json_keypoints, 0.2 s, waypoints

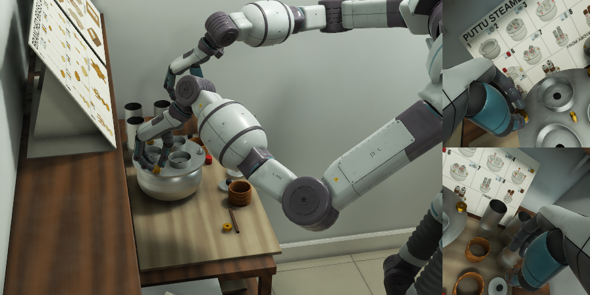R 782 -269 206, -1 0 -100, 100 6 -1, 32, tips 21 31 153, 34 84 155, 9 84 154. L 814 59 164, -1 -2 -100, -96 -29 1, 10, tips 21 -43 154, 34 -73 154, 9 -74 155. Base. Camera 451 1608 1174, 10 -85 -52, -99 -12 1
{"right": {"points": [783.4, -268.3, 325.6, 756.2, -270.1, 205.8, 808.3, -267.2, 205.3], "thumb": [20.9, 31.5, 153.3], "index": [33.6, 84.0, 154.9], "middle": [9.1, 84.0, 154.2]}, "left": {"points": [814.6, 61.5, 284.2, 799.4, 54.7, 164.4, 827.8, 63.1, 164.0], "thumb": [21.2, -43.0, 153.6], "index": [33.9, -72.6, 154.2], "middle": [9.0, -73.6, 154.7]}, "base": [0.0, 0.0, 0.000]}

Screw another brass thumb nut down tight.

{"right": {"points": [783.2, -268.3, 325.0, 756.0, -270.0, 205.3, 808.1, -267.0, 204.7], "thumb": [21.0, 31.3, 153.4], "index": [33.6, 83.7, 154.9], "middle": [9.1, 84.1, 154.2]}, "left": {"points": [813.5, 55.6, 280.2, 802.0, 46.4, 160.2, 825.3, 65.0, 160.2], "thumb": [20.9, -42.5, 152.6], "index": [33.7, -71.7, 154.9], "middle": [9.4, -73.4, 154.4]}, "base": [-0.1, 0.2, 0.000]}
